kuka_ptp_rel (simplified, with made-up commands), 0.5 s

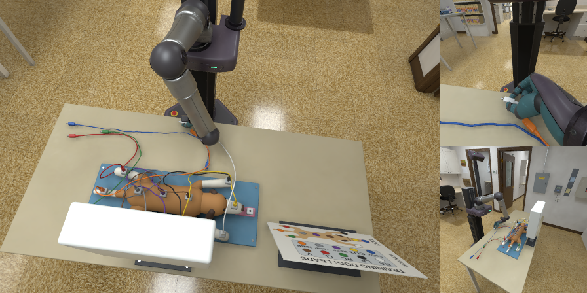R joints 2 70 22 102 145 -69 67, 303 -10 13, -8 -61 -79, -99 13 0, 0, tips 17 36 124, 17 58 125, 6 44 68, -9 40 60, -21 40 54. Torso joints 756. Base. Camera 920 159 1079, -44 0 -90, -12 99 5

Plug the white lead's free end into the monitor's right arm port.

PTP_REL {A1 1.07, A2 -8.62, A3 2.77, A4 4.36, A5 1.68, A6 -4.57, A7 -1.68}
GRIP(0.0)
SET_thumb({thumb_x -0.7, thumb_y -9.5, thumb_z 3.9})
SET_index({index_x -2.0, index_y 9.2, index_z 4.2})
SET_middle({middle_x 0.1, middle_y 0.1, middle_z -4.2})
SET_ring({ring_x -0.4, ring_y 1.0, ring_z -2.5})
SET_little({little_x -0.4, little_y 1.1, little_z -2.1})
